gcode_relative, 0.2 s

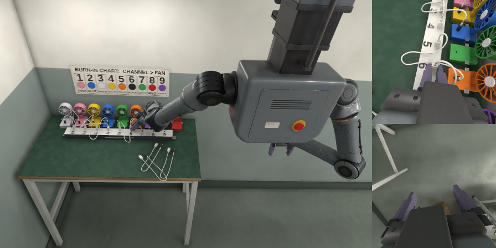R 219 -235 126, 0 0 -100, 0 -100 0, 94. L 498 595 69, 2 66 -75, 100 -3 1, 15. Base. Camera -762 420 1133, 77 -9 -63, -7 -100 7

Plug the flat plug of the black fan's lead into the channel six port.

T2 G91 G1 X0.9 Y-0.3 Z-3.1 A0.0 B0.0 C0.0 S0.0
